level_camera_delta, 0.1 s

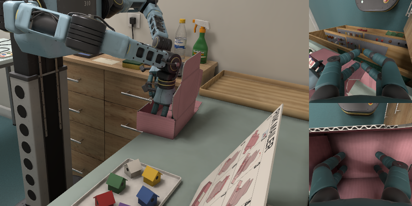R 60 496 1004, 1 100 0, 44 0 90, 67, tips 18 -42 131, 19 42 132, -19 42 132, -19 -42 131. L 32 481 1230, -8 84 -54, 42 52 74, 6, tips 19 14 129, 19 -8 129, -19 -9 129, -19 9 129. Base. Camera 1313, 2 39 92, 100 -5 0

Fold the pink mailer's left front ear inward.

R499513497498501500504t501497501i500502501m500498500r500500500 L533505489490503510494t500482491i500526483m500527483r500474483 B500500500
